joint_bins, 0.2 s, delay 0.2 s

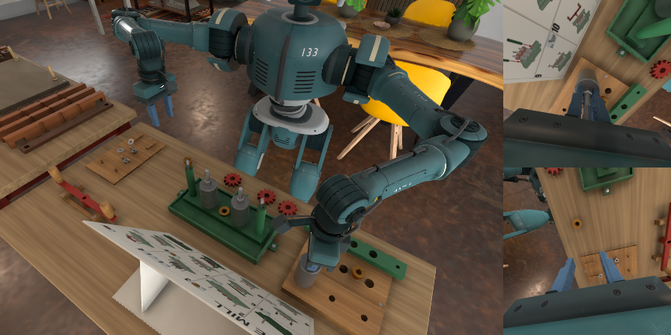R joints 101 78 -88 132 -79 98 -26, 319 -298 988, 0 1 -100, 99 -16 0, 46. L joints 92 38 -92 79 92 -89 -40, 547 223 935, 1 -1 -100, -99 -17 -1, 16. Torso joints 357. Base. Camera 846 181 1475, -66 -24 -72, -38 92 5

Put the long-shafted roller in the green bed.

128 128 128 128 128 128 128 107 132 118 131 118 130 122 129 0 128 128 128 128
